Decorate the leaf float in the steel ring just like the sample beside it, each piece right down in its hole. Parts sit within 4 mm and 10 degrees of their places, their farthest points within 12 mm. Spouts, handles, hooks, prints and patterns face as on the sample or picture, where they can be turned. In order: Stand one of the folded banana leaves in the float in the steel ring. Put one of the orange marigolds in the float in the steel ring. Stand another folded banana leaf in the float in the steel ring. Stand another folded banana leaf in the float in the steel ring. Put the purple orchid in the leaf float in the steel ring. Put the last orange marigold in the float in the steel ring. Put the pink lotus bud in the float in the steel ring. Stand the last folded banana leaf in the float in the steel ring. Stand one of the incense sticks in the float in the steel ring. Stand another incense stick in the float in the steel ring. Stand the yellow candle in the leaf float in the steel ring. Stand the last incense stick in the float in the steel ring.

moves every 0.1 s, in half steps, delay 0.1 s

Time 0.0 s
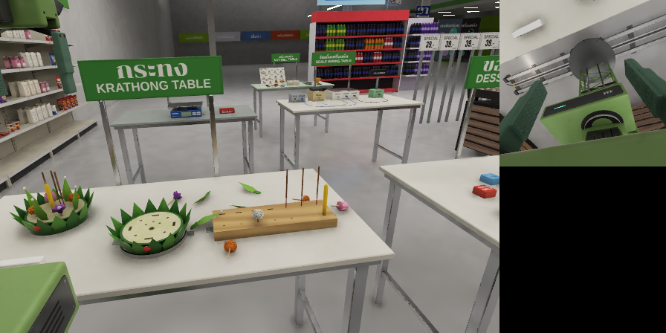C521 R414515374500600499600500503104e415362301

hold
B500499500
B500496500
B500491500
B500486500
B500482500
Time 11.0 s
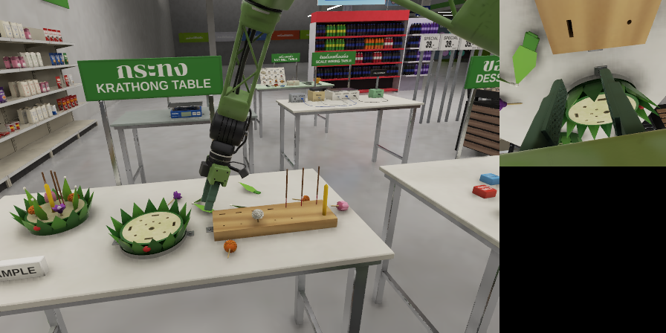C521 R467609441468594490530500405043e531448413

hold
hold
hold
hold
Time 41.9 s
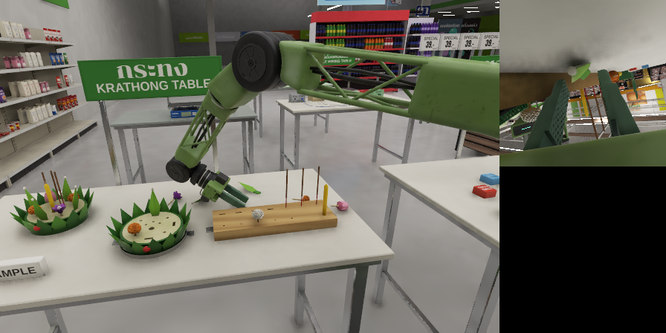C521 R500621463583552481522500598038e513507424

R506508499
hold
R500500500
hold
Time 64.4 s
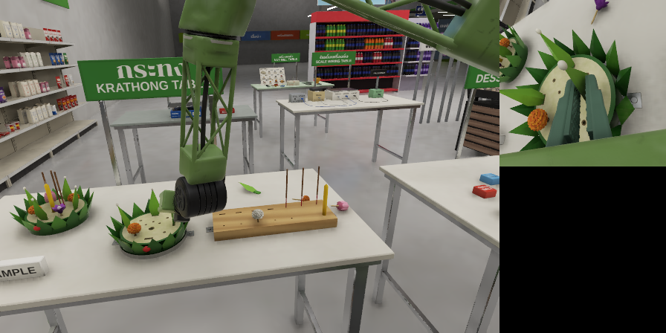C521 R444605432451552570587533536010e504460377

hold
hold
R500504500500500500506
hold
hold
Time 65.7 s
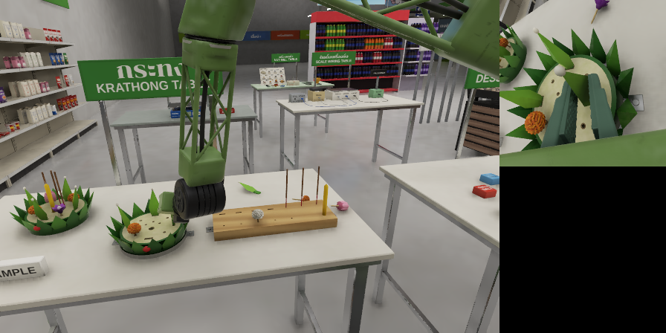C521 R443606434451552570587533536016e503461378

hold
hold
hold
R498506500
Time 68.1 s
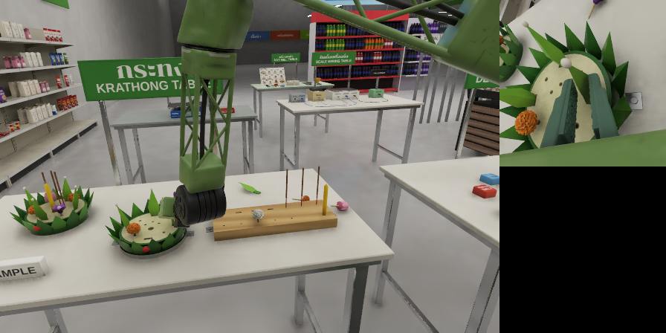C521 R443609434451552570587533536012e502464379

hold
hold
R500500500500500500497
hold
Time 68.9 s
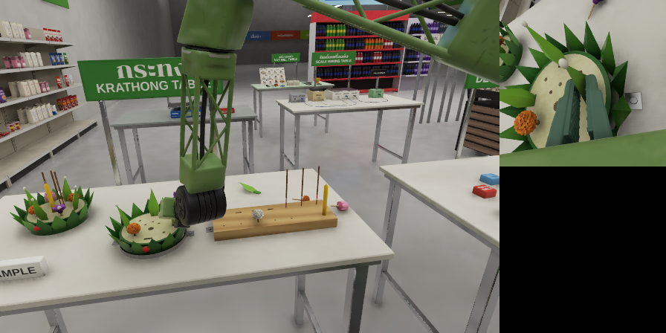C521 R443610434451552570587533536010e502465379

R498510500
hold
hold
R498508500498500500510
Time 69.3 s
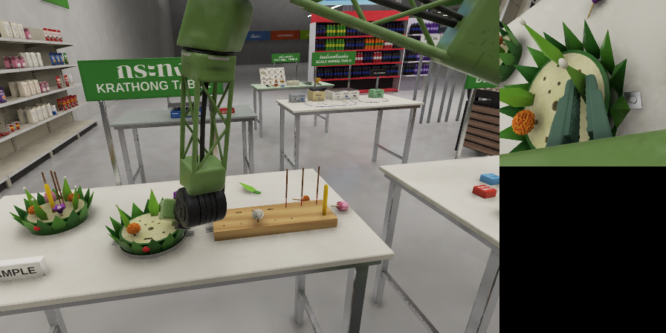C521 R443610434451552570587533536010e501466379

hold
hold
hold
hold
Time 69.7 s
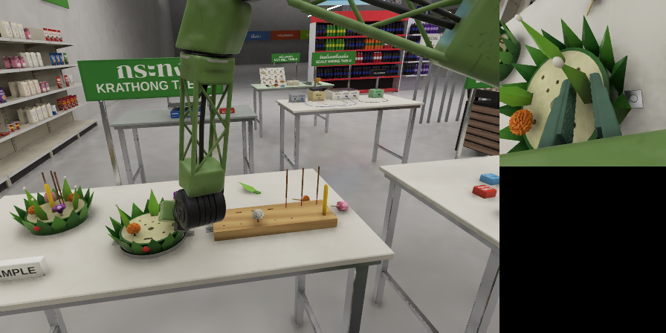C521 R443611433451552570587533536020e501466379

hold
R507490495
R515476489
R523458481
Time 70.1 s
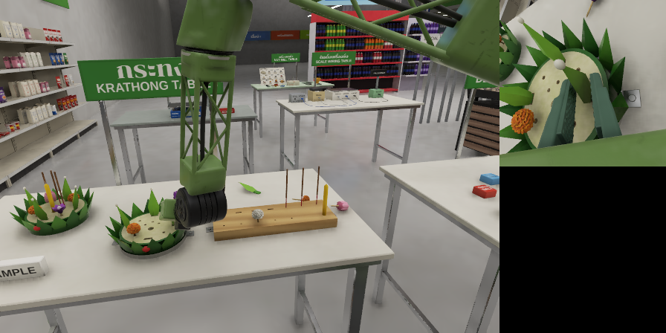C521 R445609432451553570587533536020e502463378

R530448474
R540430468
R546424469496500499500
R532442495484506500500
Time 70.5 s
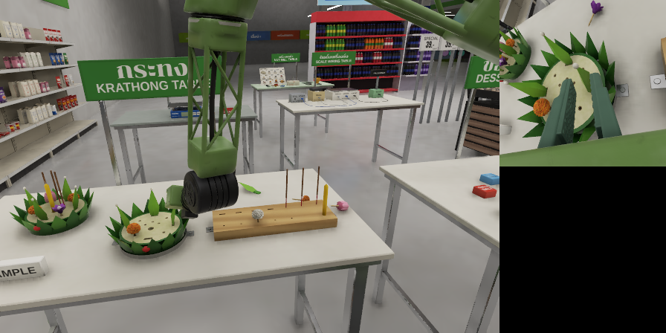C521 R454593425451554568587534535020e509448373

R515470526471512500500
R502492546465514500500
R495498548463512502529
R493502550463512502500
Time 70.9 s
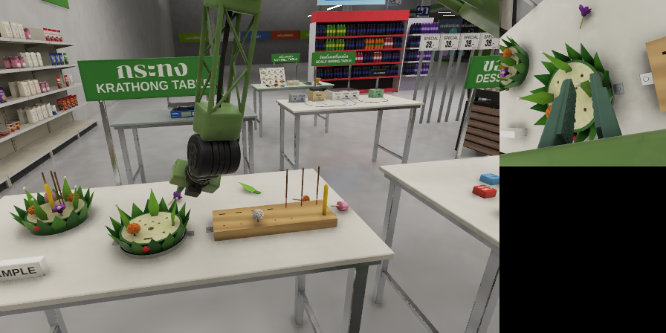C521 R454591434456568559589541518020e518439380

R491506551463512502500
R491506551463512502500
R490508553465512502500
R488508555465512502500
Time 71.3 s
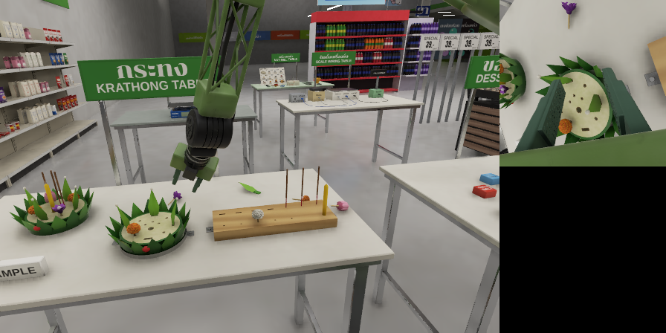C521 R452592445460581542589545498049e524438392

R486510554463510502500
R486512554463510502500
R486514554463510502500
R481512555463508502500
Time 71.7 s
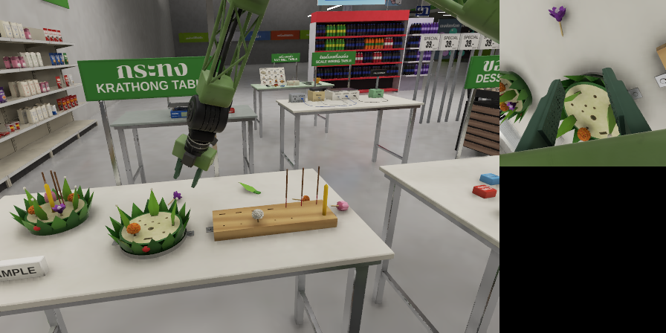C521 R450595457462590521588543478049e529443405

R479510557463506502500
R481516557463506502500
R478520561461506501500
R478522561461504501500
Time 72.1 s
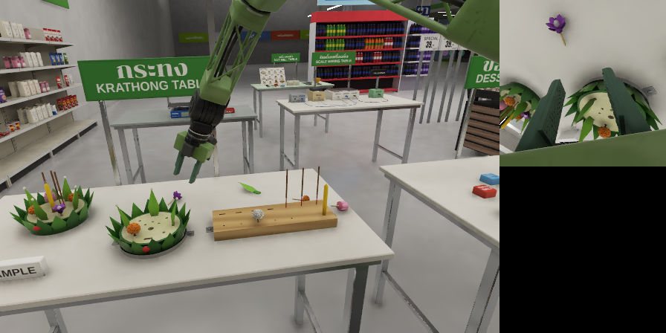C521 R445598470461592496586535462049e531456420

R478524561463500502500
R476526560465498502500
R475532556467498501500
R477536538475498501500
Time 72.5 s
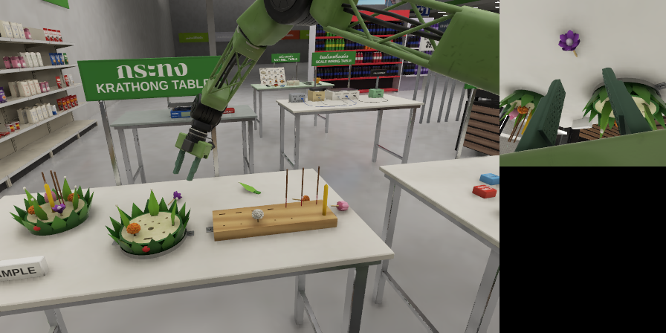C521 R440604483461588472586523454049e532480436

R481534520485498503500
R490520508493498503500
R497508503
hold
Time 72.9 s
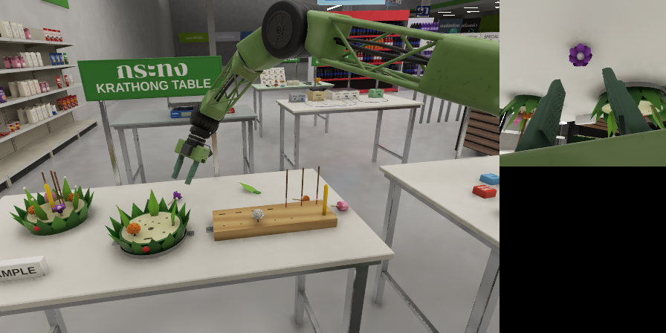C521 R438609486461585465586521454049e531491440

hold
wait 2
R498500500
R498500500
hold
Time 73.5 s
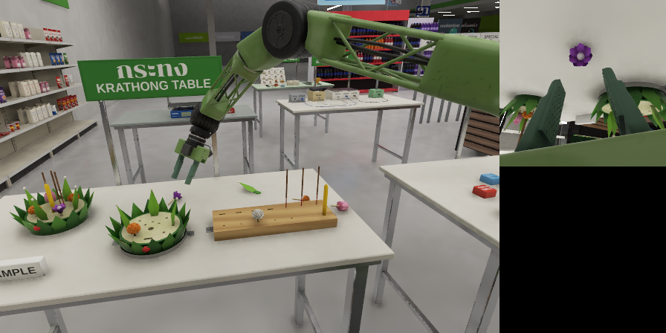C521 R438609486461585465586521454049e531491440

hold
R491522494
R482544490
R480552489
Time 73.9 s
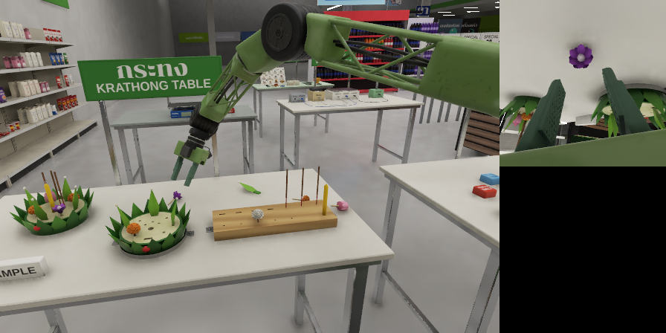C521 R436613484461585465586521454049e529495439

R485540493
R489532493
R491526496
R495516497
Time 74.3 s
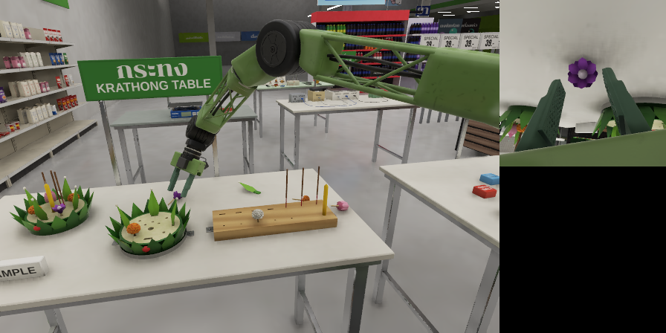C521 R433621483461585465586521454049e527502439

R498508500
hold
R500502500
R500500500500500500481
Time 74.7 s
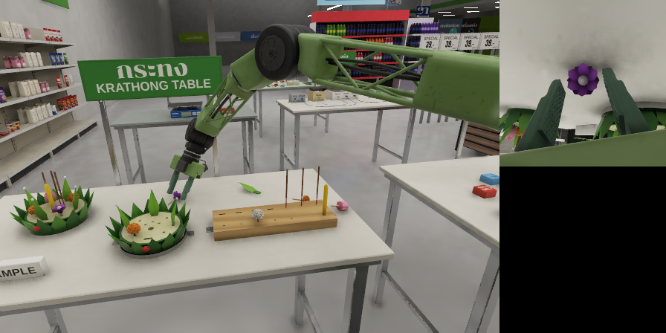C521 R433622483461585465586521454049e526503439

hold
hold
hold
hold
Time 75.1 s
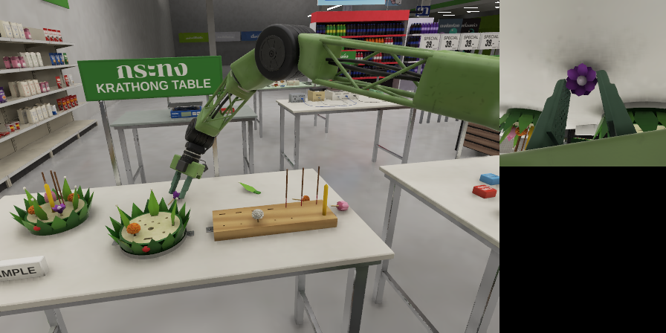C521 R433622483461585465586521454034e526503439

hold
R500500500500500500495
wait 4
R500486498
R500470498502500500500
R500452492508498502500
R502444480512494503500
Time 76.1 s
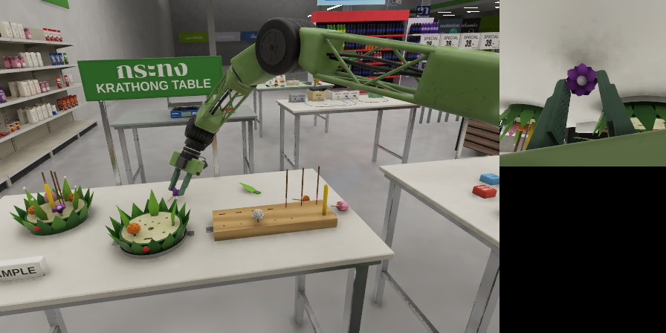C521 R433616482460586467586523455034e527496437

R506436466520488502500
R508436455528484502500
R507444450533482501500
R507454452533480501500
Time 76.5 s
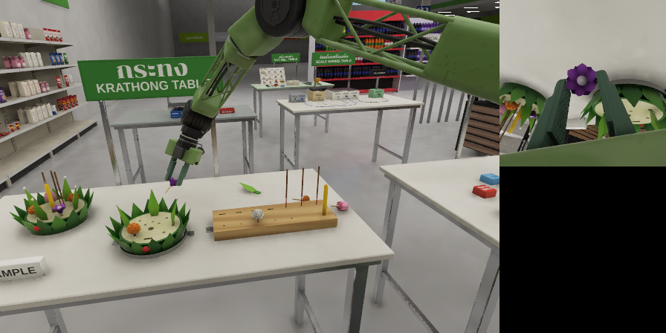C521 R434602472461590482590533472034e527473427

R507462452531480501500
R507466452531480501500
R507468452531480501500
R506472456531480501500
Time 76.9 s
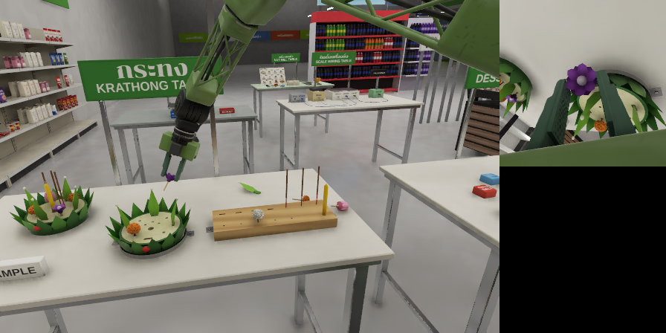C521 R435595463462592496592538492034e526457415

R506476456529478500500
R506478454529478500500
R506480454529478500500
R506482454529478500500
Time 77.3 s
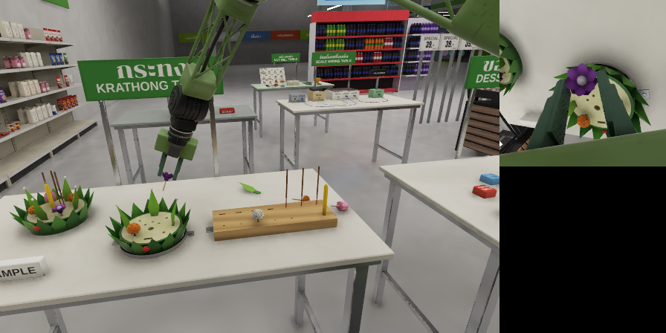C521 R437590452460591511591537519034e526446404

R504484456529478500500
R506486456529476500500
R506488454529476500500
R506492454529476500500
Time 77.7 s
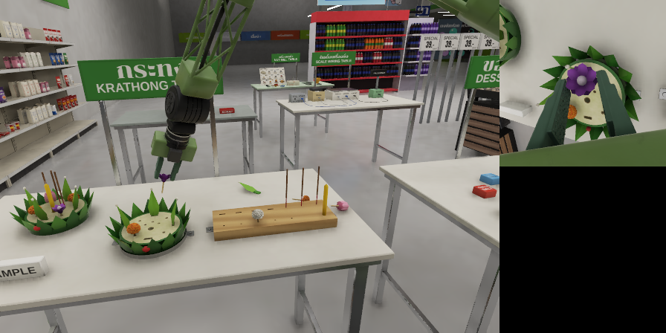C521 R438587443457588522586532540034e525439394

R504496454527476500500
R506498456527476500500
R506502456527476498500
R506508454527476498500
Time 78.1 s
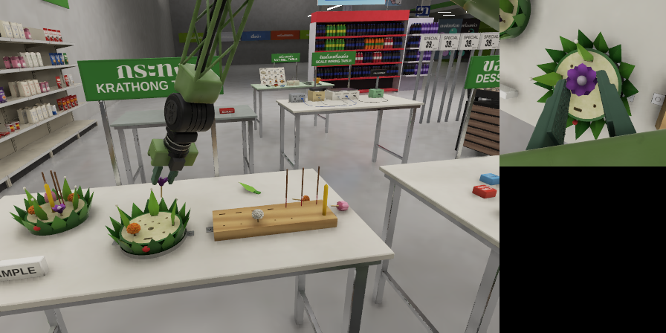C521 R439586433453582532577521561034e523436386

R507516452527476498500
R506524454527476498500
R503542458523478497500
R504556462519480496500
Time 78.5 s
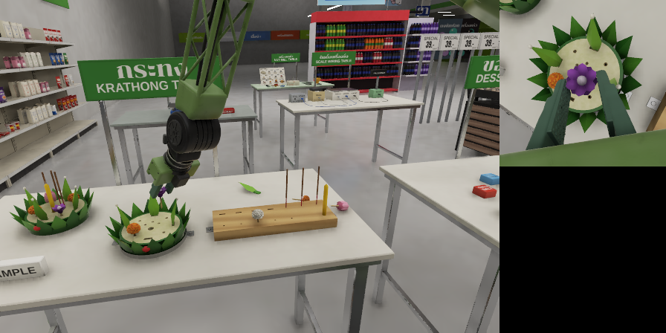C521 R440592423448576538564506576034e518439379

R503558476511488496500
R503548488503494497500
R500526498
R500508500
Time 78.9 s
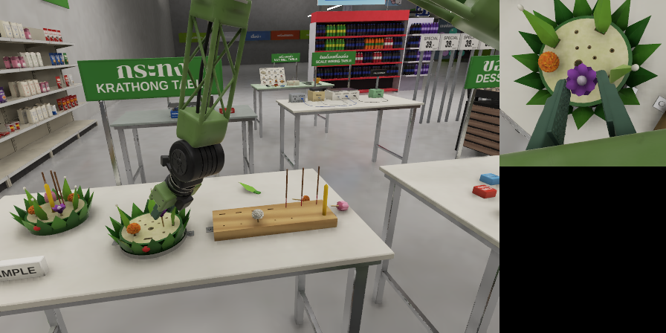C521 R440602420447576539559500581034e512446379

hold
hold
R500508500500500502500
R498514498497500505500
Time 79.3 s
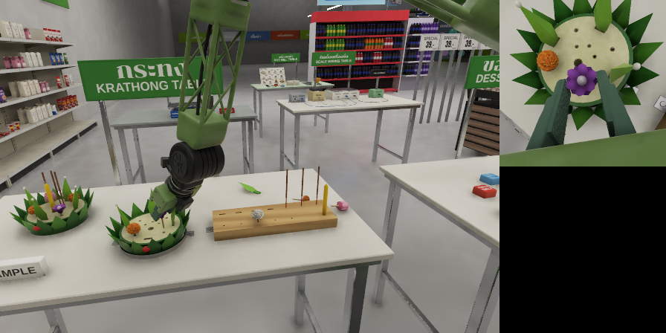C521 R440603419447575538559501580034e512447379

R498516500
R500512500
R500512500
R500512500
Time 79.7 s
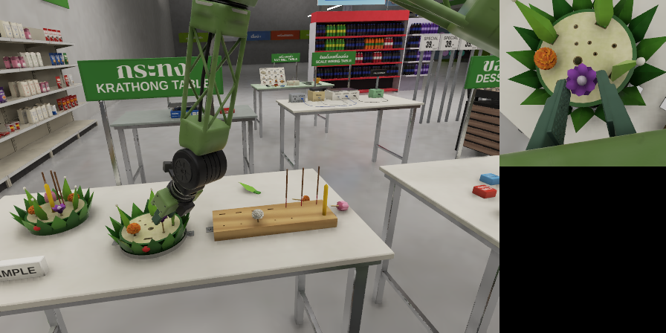C521 R440606419445575537559503581034e511449380

R500508500
hold
R500504500
hold
R500504500
R500512500
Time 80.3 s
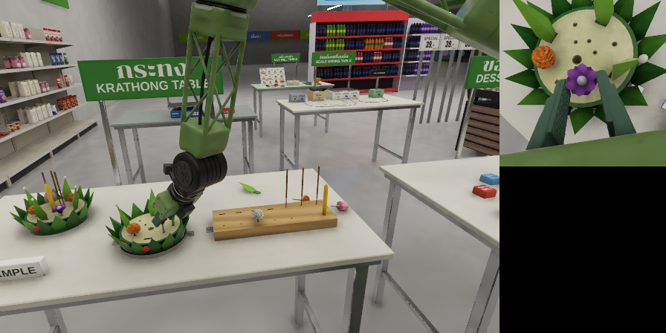C521 R440606419445575538559503581034e511450380

R500522500
R500528500
R500526500
R500516500
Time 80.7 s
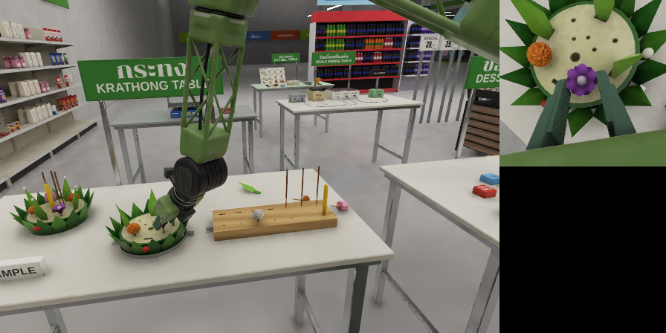C521 R440610419445575538559503581034e509454381

R500508500
hold
hold
R500506500500500498510
hold
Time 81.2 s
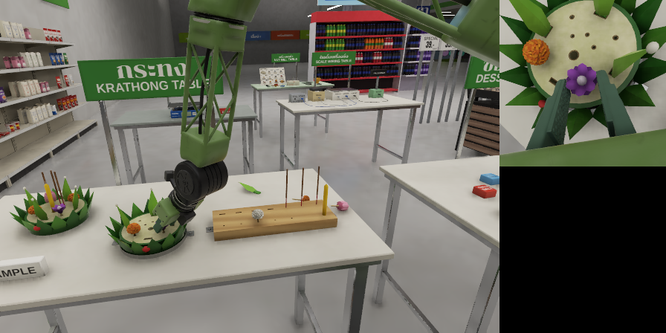C521 R440611419445575538559503581034e508454381

hold
hold
hold
hold
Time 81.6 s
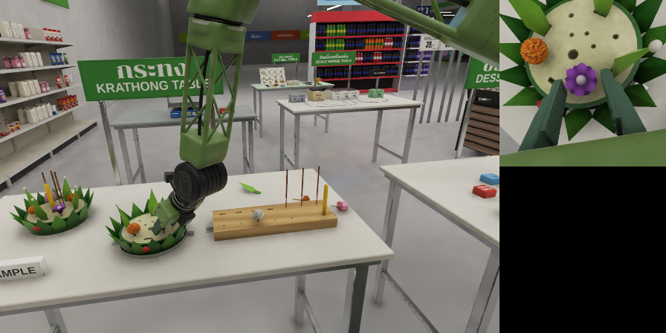C521 R440612419446575538559502581044e508454381

R505488497
R510472494
R512450494500500502500
R513434497
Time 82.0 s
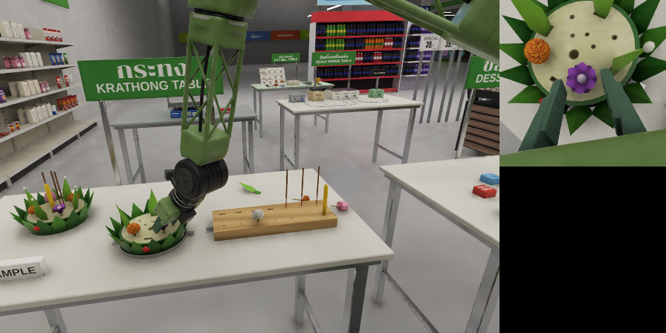C521 R442606419445575538559503581044e511449380

R520416502500502502500
R526402512499502504500
R540404523496504501500
R552416532493506496500
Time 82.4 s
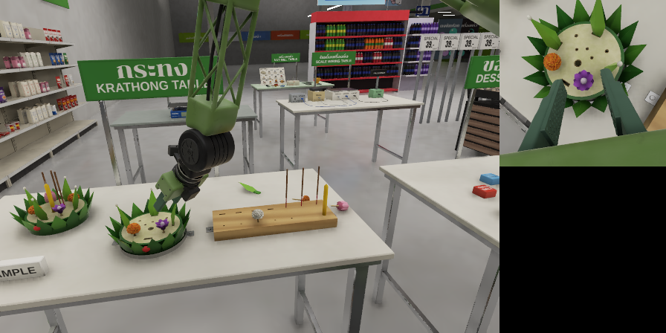C521 R447588420444574538560504580044e523432379

R566430542490506492500
R577444548488508489505
R586458554487510487500
R590470555483510484500
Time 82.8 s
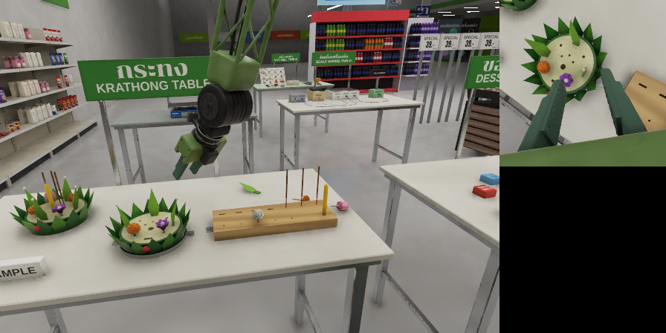C521 R462574429451580535565507576049e539418384

R594482556482510482500
R596492555482512482500
R597500553480512481500
R599504553480512481500
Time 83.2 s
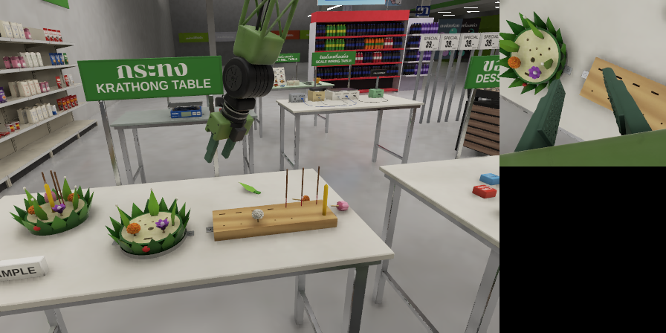C521 R483571441465590527572508569049e552412393

R601512553478512481500
R603518552478512479500
R602524550478512479500
R600526547476512478500
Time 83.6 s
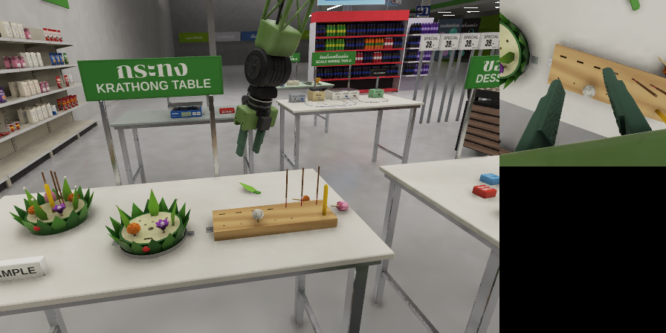C521 R505573452480597514579507561049e561412406

R596532546474512478500
R595538544474512478500
R592546539474512478500
R588556536474512478500
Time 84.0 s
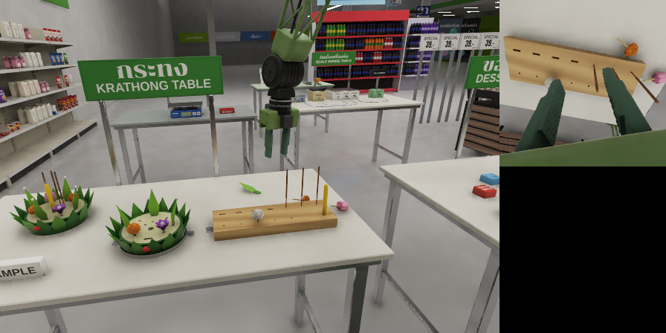C521 R529582463499600493586505551049e568420421

R577570532476510480500
R566578527476508480500
R551582518479506483500
R535582510484504488500
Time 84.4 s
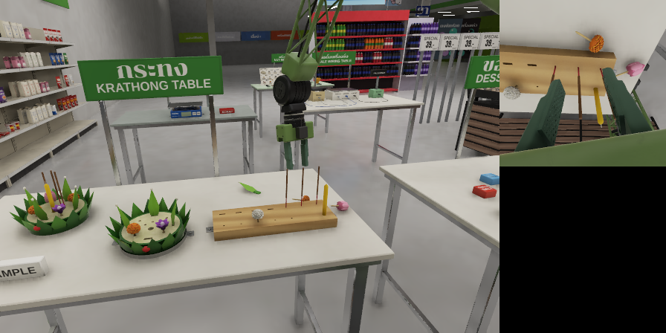C521 R544598469511596475589501545049e568436438

R520570502490502492500
R509552498495500495500
R502528498498500498500
hold
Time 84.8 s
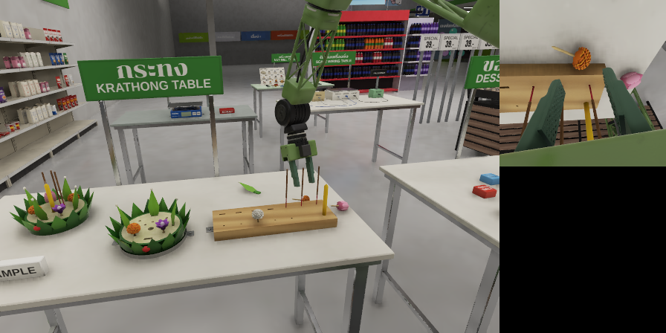C521 R547610469515594469590500544049e566447445

hold
hold
R501522494
R502546490
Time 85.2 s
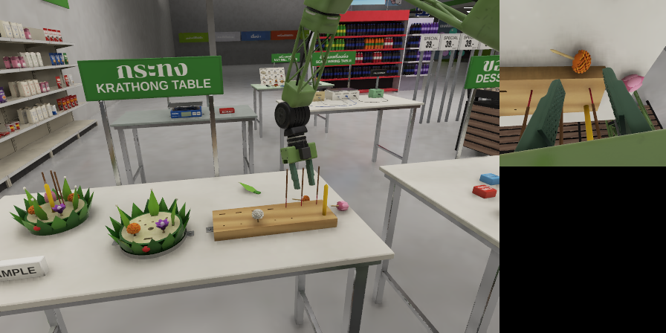C521 R547610469515594470590500544049e565448445

R502552490
R504544491
R504534493500500502500
R503526495
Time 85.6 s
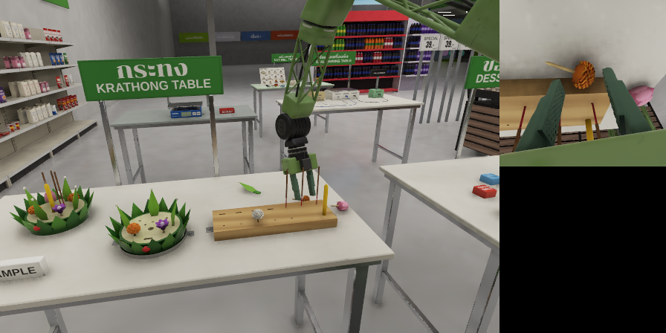C521 R547622466515594469590500544049e563455449

R502518498
R500510498
hold
R500500500
